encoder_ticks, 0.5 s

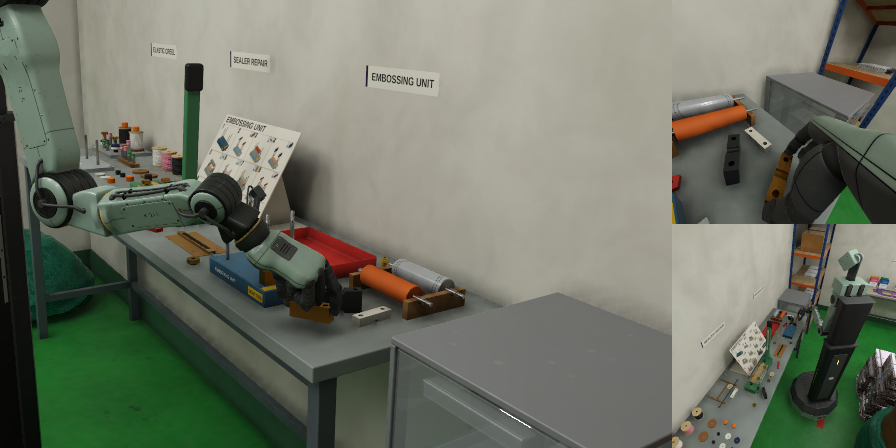R joints 1 8 96 21 -65 7, 643 107 49, 1 42 -91, 100 -3 0, 48, tips 19 10 149, 21 102 150, 8 53 77, -13 50 69. Torso joints 687. Base. Camera 1187 -993 534, -40 88 -26, 91 42 3
2055,2142,3135,2289,1307,2130,48,19,10,149,21,102,150,8,53,77,-13,50,69,687,0,0,2048

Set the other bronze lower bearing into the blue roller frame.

2023,2176,3279,2330,1158,2127,34,24,53,140,24,60,142,8,53,76,-14,52,68,688,0,0,2048
